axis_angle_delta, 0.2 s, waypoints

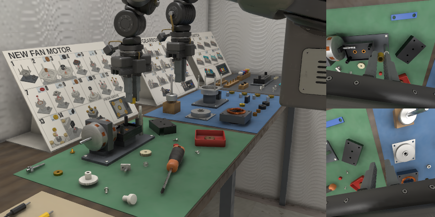R 510 -255 152, 0 0 -100, -4 -100 0, 19. L 565 -43 125, 0 0 -100, -34 -94 0, 15. Base. Camera 57 739 345, 45 -85 -26, -89 -46 -1

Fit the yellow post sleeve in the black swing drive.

right position: 0.0 0.0 0.0
left position: -1.5 -1.4 -0.1; rotation: 0.11 0.30 -0.95 2.3; gripper: 0.0
